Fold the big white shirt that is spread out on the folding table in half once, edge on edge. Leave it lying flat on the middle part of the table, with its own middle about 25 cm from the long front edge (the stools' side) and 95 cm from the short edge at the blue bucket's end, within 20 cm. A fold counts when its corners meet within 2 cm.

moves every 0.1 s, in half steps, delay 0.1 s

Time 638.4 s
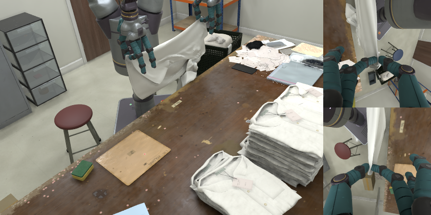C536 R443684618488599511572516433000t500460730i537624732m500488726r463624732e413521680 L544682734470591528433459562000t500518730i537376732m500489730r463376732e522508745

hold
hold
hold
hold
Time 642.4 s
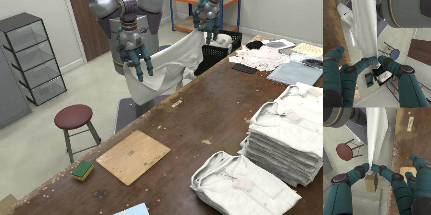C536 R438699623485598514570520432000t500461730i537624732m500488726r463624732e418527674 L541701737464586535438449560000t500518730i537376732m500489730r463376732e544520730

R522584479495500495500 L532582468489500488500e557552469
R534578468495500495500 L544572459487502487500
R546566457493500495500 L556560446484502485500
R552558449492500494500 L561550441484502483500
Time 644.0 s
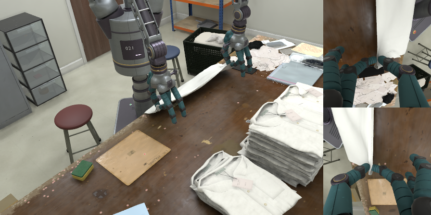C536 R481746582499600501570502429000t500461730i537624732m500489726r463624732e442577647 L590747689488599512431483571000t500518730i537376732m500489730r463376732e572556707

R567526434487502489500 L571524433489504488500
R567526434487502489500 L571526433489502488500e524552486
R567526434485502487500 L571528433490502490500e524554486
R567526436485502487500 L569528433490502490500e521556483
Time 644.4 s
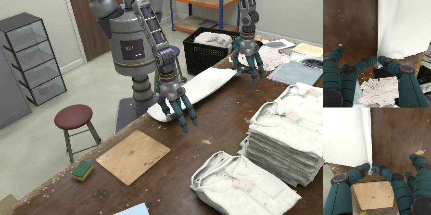C536 R495753568504600495568494427000t500461730i537624732m500489726r463624732e445592644 L605753675494600507432491573000t500518730i537376732m500489730r463376732e576565704

R564524440485502487500 L565526434492502492500
R558522446487502487500 L559524442494502493500
R549518452487502487500 L550520450494502493500
R540514460487502489500 L542516460494502493500
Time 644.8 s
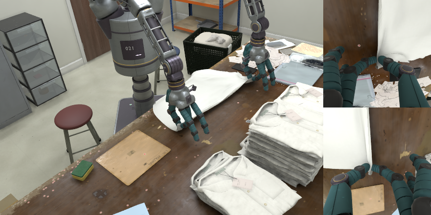C536 R508759555510599489566485427000t500461730i537624732m500489726r463624732e447608643 L619760661497600503433495574000t500518730i537376732m500489730r463376732e580576700

R532510468490500490500 L530512471
R523504476490500492500 L522508479495502495500
R511502487 L510502490
L503498497
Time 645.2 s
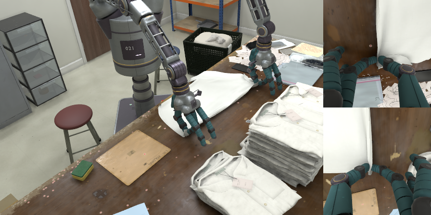C536 R514762548515598484565478427000t500461730i537624732m500489726r463624732e447618642 L626763654498600501434498575000t500518730i537376732m500489730r463376732e581583698

R500502500
hold
L498498500
hold
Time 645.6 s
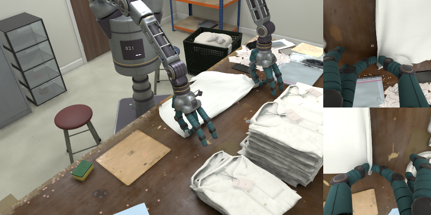C536 R515762548515597483565477427000t500461730i537624732m500489726r463624732e448619642 L627763653500600500434500575000t500518730i537376732m500489730r463376732e581583698

hold
hold
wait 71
Rt500514496i500503499m500490494r500503499 Lt500485493i500497499m500519492r500497499
R500502500t500506499i500516492m500514503r500516492 L500498500t500499497i500483491m500502498r500483491
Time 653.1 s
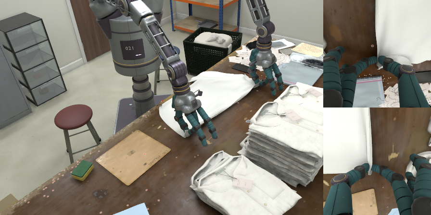C536 R515762548515597482565477427000t500461730i537624732m500489726r463624732e448619642 L627763653500600500434500575000t500518730i537376732m500489730r463376732e581583698

R502502498t500497501i500525486m500533506r500525486 L503498497t500516501i500472483m500481504r500472483
R503502495t500492502i500530482m500543507r500530482 L505496495t500523502i500471481m500472505r500471482
R505498495t500488503i500525483m500539506r500525483 L505496495t500525503i500479485m500471505r500479485
R503500495t500488503i500516487m500528503r500516487 L503496495t500521502i500487490m500485502r500485488
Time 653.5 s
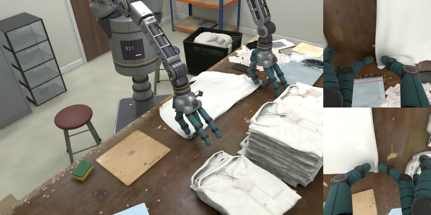C536 R516762546516597482564476427034t500461730i537653716m500523733r463653716e448620642 L628763652500600500434500575033t500532731i537347715m500470734r463346715e582584698

R503502497t500489502i500508493r500508493 L503498495t500515500i500492493r500492493
R502502498t500490502 L503494495t500510500i500495496
R500494500t500491502 L502486498
R497480503t500492502 L498472500t500502500
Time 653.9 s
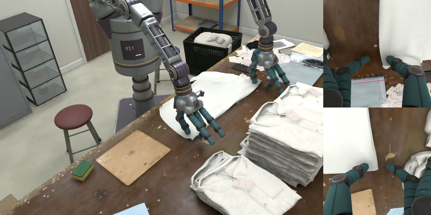C536 R517761545515597482565477427062t500454731i537665706m500544735r463665706e448623643 L629763651500600500434500575059t500548732i537337707m500461735r463336707e582585697

R495458505t500493502 L497452503t500499500
R491434506 L493434506t500495500
R486422511t500502500 L489426513t500493500
R483426514t500505499 L485430516t500493500
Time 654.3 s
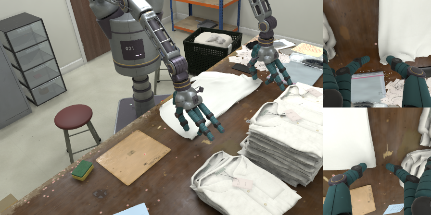C536 R517753546517597481564475428069t500447733i537665706m500544735r463665706e448614643 L628753651501600500434501575058t500547732i537336707m500461735r463336707e580577699

R486454511t500506499 L489456513
hold
hold
hold
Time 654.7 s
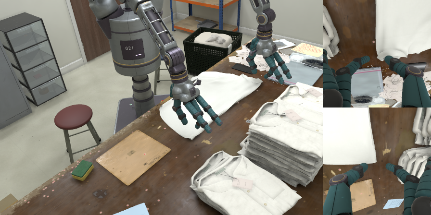C536 R515745547517597481564475428064t500452732i537665706m500544735r463665706e446602643 L627746653501600499434501575052t500542732i537336707m500461735r463336707e577569702

hold
R497492503
R497492505 L497492503
R497492505 L497492503
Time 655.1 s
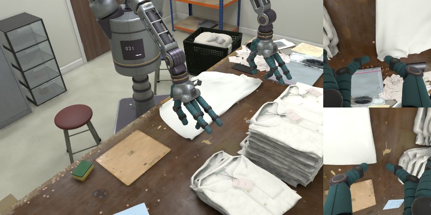C536 R515746547516597482565475428063t500453732i537665706m500544735r463665706e447603643 L627746653500600500434500575052t500542732i537336707m500461735r463336707e577570701

hold
hold
R497496503
hold
R492492510500496500500 L497496503
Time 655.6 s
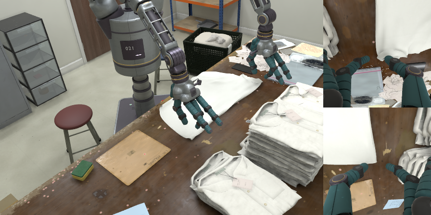C536 R515745547516597482565476428063t500453732i537665706m500544735r463665706e447602643 L627746653500600500434500575052t500542732i537336707m500461735r463336707e577569702

R483486526500486502500 L492496508
R474478547499474504500e495452505 L488494511500500498500
R467472563499468506500 L485492514
R462470568500464508500 L485492516498500498500
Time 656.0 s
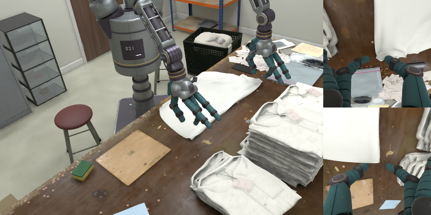C536 R512743554517597483574476437063t500453732i537665706m500544735r463665706e445594644 L625746654500600500434500575052t500541732i537336707m500461735r463336707e577568702

R460472568502462510500 L486494518498500498500
R460474568502462510500 L483494516498500498500
R462472568504462509500 L481494515498500498500
R462472568505464511500 L481494517
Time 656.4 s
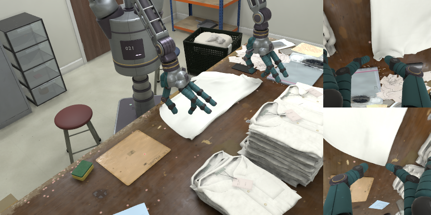C536 R505738568517597485589478460063t500453732i537665706m500544735r463665706e440578646 L622745657502600498434502575052t500541732i537336707m500461735r463336707e576565703

R462472568505464511500 L482494518498500498500
R462474568502462510500 L482492518
R464476568502462510500 L478492521498498498500
R464480570502462510500 L478492521
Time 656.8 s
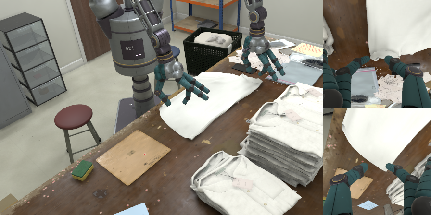C536 R498732582515598489598484487063t500453732i537665706m500544735r463665706e434566648 L619745660503600497434505575052t500541732i537336707m500461735r463336707e575562705

R467486571502464508500 L478494521500500498500
R467492573498464502500 L478494521500500498500
R469496573495464497500 L476494520498500498500
R469502573495464495500 L478494521498500498500
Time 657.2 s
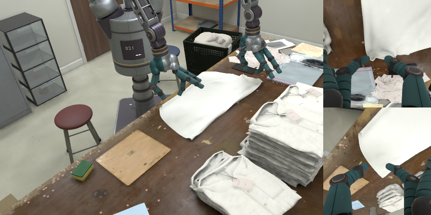C536 R491730598516598490597486518063t500453732i537665706m500544735r463665706e427554652 L614744665505600495433507574052t500541732i537336707m500461735r463336707e573558706

R472506576495464495500 L478492521498500498500
R474510576495464495500 L478492519
R474508576494462493500 L478494521498500498500
R474510576494462493500 L478496521
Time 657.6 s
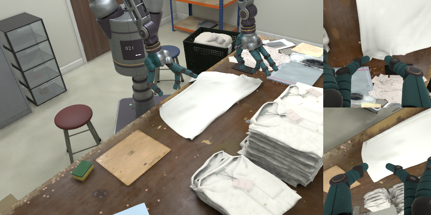C536 R487732611522597489590484541063t500453732i537665706m500544735r463665706e423550653 L611744668506600493433509574052t500541732i537336707m500461735r463336707e571555707

R474510574494464493500 L478496521498500498500
R474510574494464493500 L478496521
R474510574492464494500 L478496521498500498500
R474510576492464494500 L478498519
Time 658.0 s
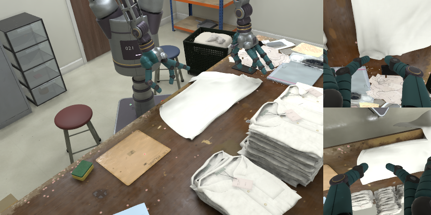C536 R482734626531595490575483564063t500453732i537665706m500544735r463665706e420548653 L607744673508599492434511574052t500541732i537336707m500461735r463336707e570553708

R476510575494464493500 L478498521
R475512573494462493500e495510489 L478500521500500498500
R475514571492462494500e504516489 L478498521498500498500
R477520569492464492500e516524488 L476500522498498498500
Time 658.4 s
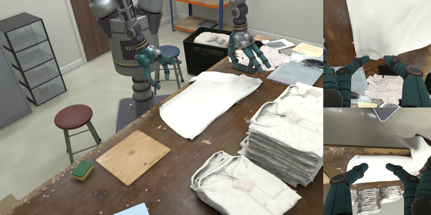C536 R477738642538592494550484585063t500453732i537665706m500544735r463665706e422548654 L602744677509599490434514574052t500541732i537336707m500461735r463336707e569551708

R482528568493466489500e523538483 L480500521497498497500
R485538563495466487500 L478502519497500497500
R485548559494466483500 L480502521
R488556556493468479500 L481504523498500498500
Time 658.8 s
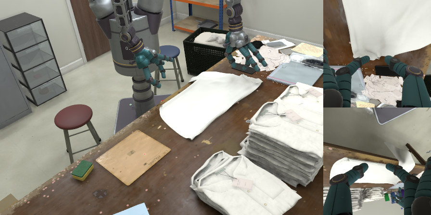C536 R475744654546589499529486595063t500453732i537665706m500544735r463665706e426554652 L599745680511599488434517573052t500541732i537336707m500461735r463336707e568550707

R490564556495470477500 L478506521498500498500
R493568553495470477500 L478506521497500497500
R493570549495468477500 L478504519497500497500
R494572546495468477500 L480504519
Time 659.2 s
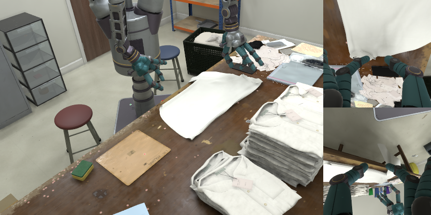C536 R474757665559581507505488599063t500453732i537665706m500544735r463665706e429574641 L595747684514598486434520573052t500541732i537336707m500461735r463336707e568551706

R498576544495468477500 L482504520498500498500
R500586537495472477500 L483504516
R503598530497480476500e478658468 L483506516498500498500e504512489
R505608521498486474500e472670478 L485506516e503514485
